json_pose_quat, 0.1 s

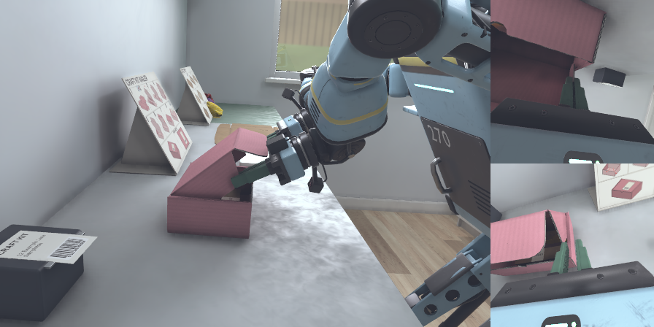R 513 -150 123, 86 2 -51, 2 -100 0, 15. L 547 92 115, 88 1 -47, -4 100 -6, 2. Base. Camera 536 794 343, 0 -96 -27, -100 -2 6
{"right": {"position": [0.513, -0.150, 0.123], "rotation": [0.007, -0.869, -0.010, -0.494], "gripper": 0.015}, "left": {"position": [0.547, 0.092, 0.115], "rotation": [0.515, -0.032, 0.857, -0.015], "gripper": 0.002}, "base": [0.000, 0.000, 0.000]}

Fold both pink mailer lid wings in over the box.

{"right": {"position": [0.517, -0.182, 0.136], "rotation": [0.015, -0.892, -0.122, -0.434], "gripper": 0.020}, "left": {"position": [0.547, 0.091, 0.114], "rotation": [0.515, -0.033, 0.856, -0.016], "gripper": 0.000}}
